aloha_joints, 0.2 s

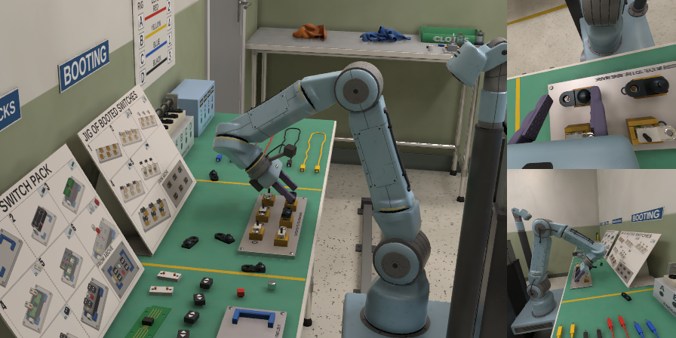R joints 16 14 9 112 -52 127 -49, 333 -59 48, -73 -1 -68, 0 100 -1, 61. Torso joints 236. Base. Camera 195 1543 730, 13 -92 -36, -99 -15 2
[0.278, 0.236, 0.166, 1.950, -0.912, 2.225, -0.862, 0.85, 0.236, 0.000, 0.000, 0.000]

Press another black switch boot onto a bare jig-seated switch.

[0.276, 0.228, 0.168, 1.942, -0.917, 2.246, -0.872, 0.85, 0.236, 0.000, 0.000, 0.000]
